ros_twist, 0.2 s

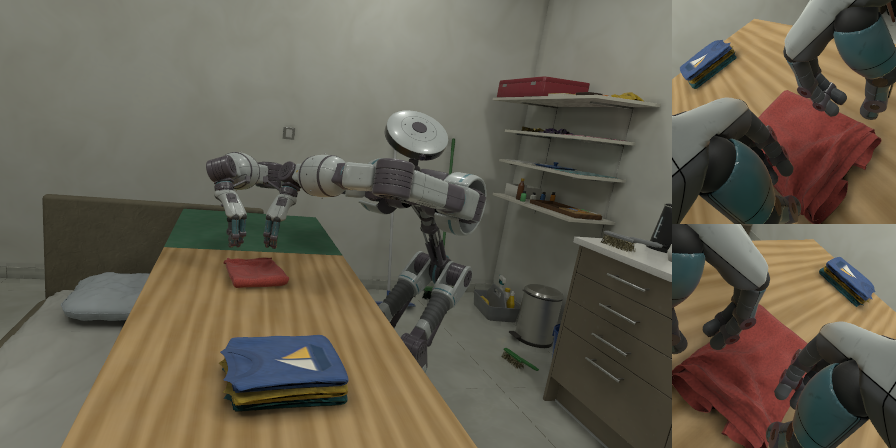R 786 -289 101, -4 -7 -100, 29 95 -8, 26, tips 22 34 153, 30 81 154, 6 81 154. L 668 -227 99, 0 -11 -99, -79 -61 7, 24, tips 22 -37 153, 30 -81 154, 6 -81 154. Base. Camera 1723 971 551, -74 -64 -22, -67 74 11

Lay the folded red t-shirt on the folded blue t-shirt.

right_twist: {linear: {x: 0.037, y: 0.087, z: 0.000}, angular: {x: 0.01, y: 0.17, z: -0.01}}
right_gripper: {position: 0.014}
right_thumb: {thumb_x: 0.006, thumb_y: 0.056, thumb_z: -0.010}
right_index: {index_x: -0.001, index_y: -0.021, index_z: -0.005}
right_middle: {middle_x: 0.000, middle_y: -0.017, middle_z: -0.005}
left_twist: {linear: {x: 0.047, y: 0.087, z: 0.000}, angular: {x: -0.09, y: 0.01, z: 0.11}}
left_gripper: {position: 0.017}
left_thumb: {thumb_x: -0.003, thumb_y: 0.009, thumb_z: -0.002}
left_index: {index_x: 0.000, index_y: -0.004, index_z: -0.001}
left_middle: {middle_x: 0.000, middle_y: 0.002, middle_z: -0.001}
cmd_vel: {linear: {x: 0.000, y: 0.000}, angular: {z: 0.00}}
